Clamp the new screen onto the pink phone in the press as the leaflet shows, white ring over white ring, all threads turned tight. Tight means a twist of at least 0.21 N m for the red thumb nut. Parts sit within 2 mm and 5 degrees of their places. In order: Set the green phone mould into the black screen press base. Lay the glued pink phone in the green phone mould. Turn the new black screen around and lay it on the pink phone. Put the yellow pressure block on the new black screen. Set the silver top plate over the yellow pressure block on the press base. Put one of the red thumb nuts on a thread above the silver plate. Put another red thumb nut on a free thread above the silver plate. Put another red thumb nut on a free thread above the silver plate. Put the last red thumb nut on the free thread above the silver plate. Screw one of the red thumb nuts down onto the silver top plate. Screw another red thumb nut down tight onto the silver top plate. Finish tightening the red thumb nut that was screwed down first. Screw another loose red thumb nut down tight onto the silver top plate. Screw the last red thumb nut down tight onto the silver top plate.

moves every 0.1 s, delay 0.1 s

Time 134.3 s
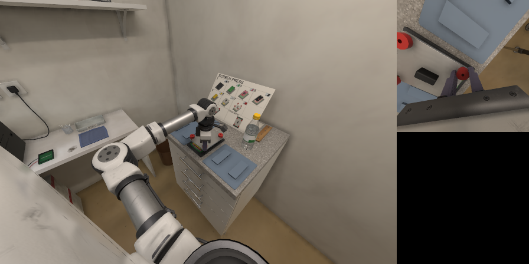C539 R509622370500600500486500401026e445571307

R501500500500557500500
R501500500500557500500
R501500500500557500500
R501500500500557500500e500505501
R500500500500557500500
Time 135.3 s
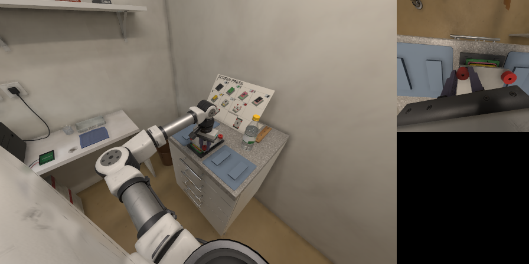C539 R509623370500600500417500556026e445574308

hold
R500500500500501500500
hold
hold
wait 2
R500494500
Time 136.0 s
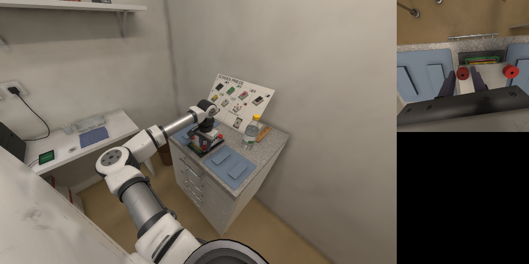C539 R509623370500600500422500563034e445575308

R500488500500499500500
R500488500500493500500
R500491500500485500500
R500491502500470500500
R501489503500457500500
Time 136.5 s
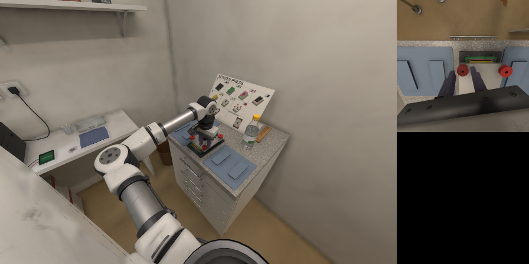C539 R509619370500600500416500554034e445573308

R501489505500450500500
R501490508500447500500
R502491511500446500500
R502494513500445499500
R502496514501445499500
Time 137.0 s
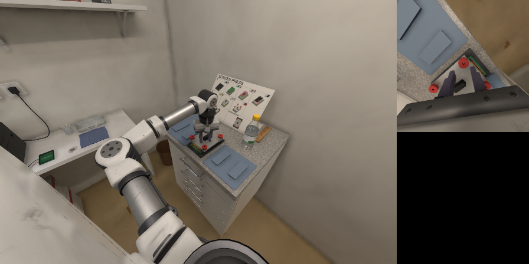C539 R510613373500600500405500468034e448567310

R502498514500446500500
R502500514500446500500
R503500514500445500500
R502501514501445500500
R502501514501446500500e509500507
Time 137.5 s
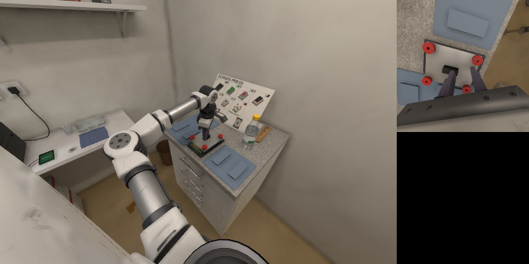C539 R511612381500600499476499403034e452564313

R502502514501446499500
R503502514500445499500
R503502514500445500500
R502503514500445500500
R502503514501446500500
